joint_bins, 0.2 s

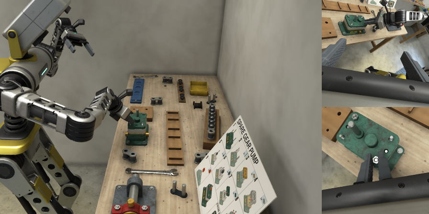R joints 80 29 -95 113 -131 58 53, 453 22 109, 45 42 -79, 67 -74 -1, 12. L joints -22 50 85 143 -47 92 14, 220 272 349, 54 -70 -47, -59 -71 37, 110. Torso joints 420. Base. Camera 519 -1202 826, 5 88 -47, 100 -5 2

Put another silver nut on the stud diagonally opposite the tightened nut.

130 125 128 125 135 131 125 50 128 128 128 128 128 128 128 255 128 128 128 128
